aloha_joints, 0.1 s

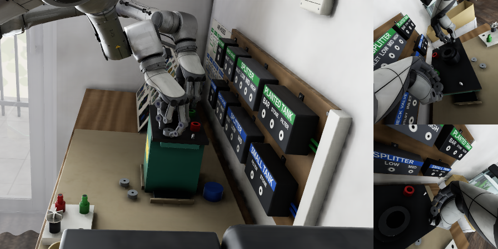R joints 122 39 -114 112 90 -80 138, 640 -91 227, 0 -1 -100, 65 -76 1, 28, tips 15 28 134, 26 72 135, 7 73 135, -12 46 60. L joints 93 55 -79 92 112 -53 -16, 703 99 229, 0 1 -100, -35 94 1, 29, tips 15 -27 134, 25 -71 135, 7 -72 135, -11 -46 61. Torso joints 656. Base. Camera 517 -941 623, 18 90 -40, 98 -13 14
[1.623, 0.951, -1.377, 1.611, 1.949, -0.930, -0.282, 0.28, 0.015, -0.027, 0.134, 0.025, -0.071, 0.135, 0.007, -0.072, 0.135, -0.011, -0.046, 0.061, 2.134, 0.689, -1.984, 1.949, 1.564, -1.401, 2.409, 0.27, 0.015, 0.028, 0.134, 0.026, 0.072, 0.135, 0.007, 0.073, 0.135, -0.012, 0.046, 0.060, 0.656, 0.000, 0.000, 0.000]

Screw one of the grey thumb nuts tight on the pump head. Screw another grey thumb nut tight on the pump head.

[1.711, 1.007, -1.561, 1.796, 1.601, -0.765, 0.381, 0.28, 0.015, -0.028, 0.134, 0.025, -0.073, 0.135, 0.007, -0.073, 0.135, -0.011, -0.045, 0.067, 2.116, 0.804, -2.004, 2.070, 1.329, -1.226, 2.169, 0.28, 0.015, 0.028, 0.134, 0.026, 0.073, 0.135, 0.007, 0.074, 0.135, -0.011, 0.045, 0.067, 0.655, 0.000, 0.000, 0.000]
